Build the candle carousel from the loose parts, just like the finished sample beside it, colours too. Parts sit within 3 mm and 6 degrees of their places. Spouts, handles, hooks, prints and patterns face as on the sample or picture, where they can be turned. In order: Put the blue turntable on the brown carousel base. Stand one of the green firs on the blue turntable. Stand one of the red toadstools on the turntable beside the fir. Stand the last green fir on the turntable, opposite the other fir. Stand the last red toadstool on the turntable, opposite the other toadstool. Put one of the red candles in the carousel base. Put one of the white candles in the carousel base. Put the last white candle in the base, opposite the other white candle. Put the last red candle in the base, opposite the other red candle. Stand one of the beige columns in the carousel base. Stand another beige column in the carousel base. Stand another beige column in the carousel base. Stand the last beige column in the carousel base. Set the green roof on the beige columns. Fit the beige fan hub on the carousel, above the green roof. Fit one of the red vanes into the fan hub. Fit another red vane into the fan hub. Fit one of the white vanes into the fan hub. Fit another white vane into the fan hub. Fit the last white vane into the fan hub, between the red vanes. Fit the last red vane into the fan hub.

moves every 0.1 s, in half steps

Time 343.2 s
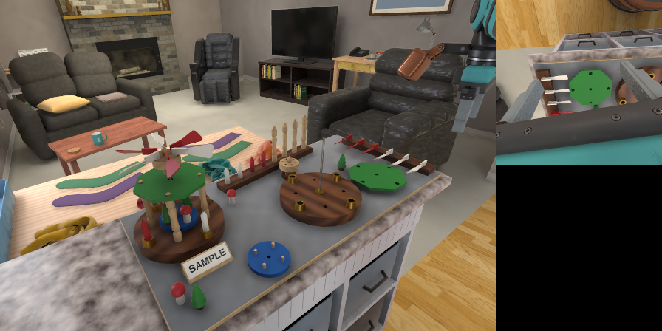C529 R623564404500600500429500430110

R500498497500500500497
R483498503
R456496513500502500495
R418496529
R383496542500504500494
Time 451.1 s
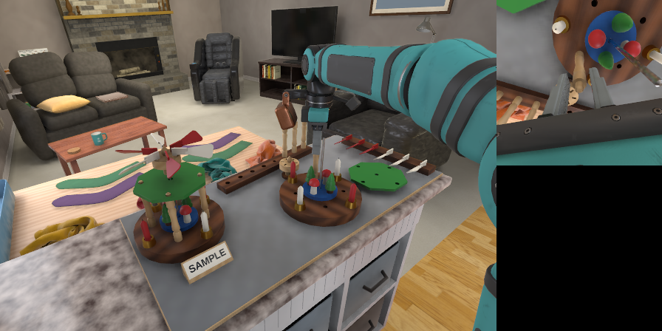C529 R544589427500600500473500404029

hold
hold
R499482498
R499466498
R499442496
R497428503
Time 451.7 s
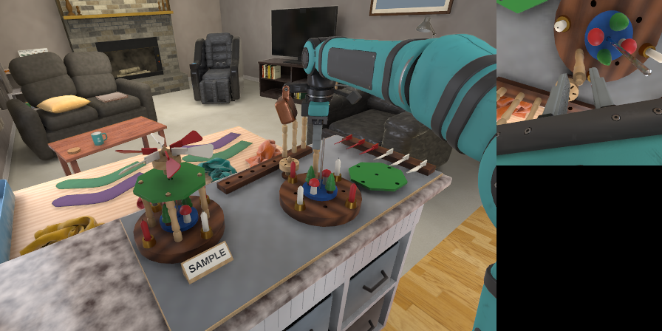C529 R543583427500600500473500404029

R483428542
R466438588500500500503
R451458623
R445474640
R444492642
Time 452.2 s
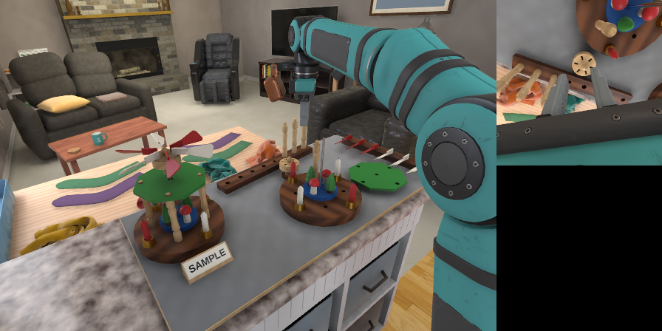C529 R537574444500600500473500404032

R443508640
R448522626
R457528605
R469524575
R480516549
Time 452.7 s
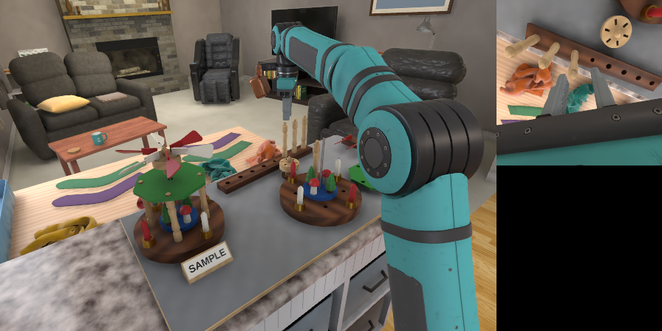C529 R527578469500600500473500404032

R489506526
R495502512
hold
hold
hold
R499508498
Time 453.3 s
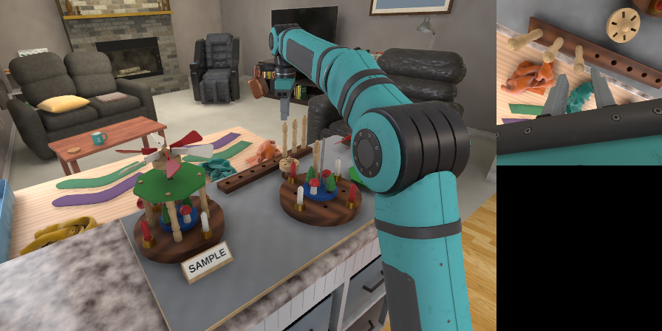C529 R526578472500600500473500404032

R499522498
R499542498
R501554496
R501554496
R501542496
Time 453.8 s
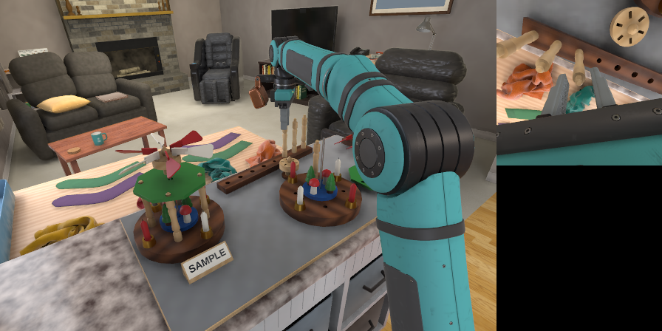C529 R526588472500600500473500404032

R499524498
hold
hold
R501498498500500500477
hold
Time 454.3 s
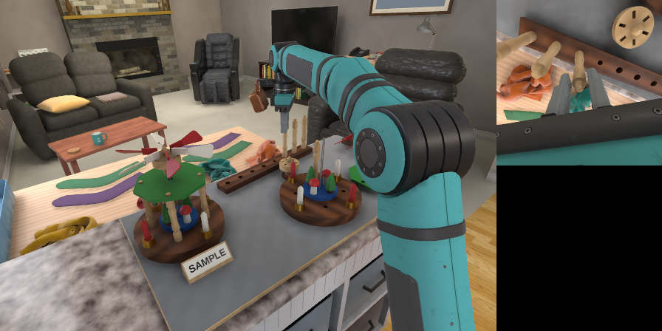C529 R526590472500600500473500404017

hold
hold
R499496496
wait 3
R499486498
R499474498
R501460498
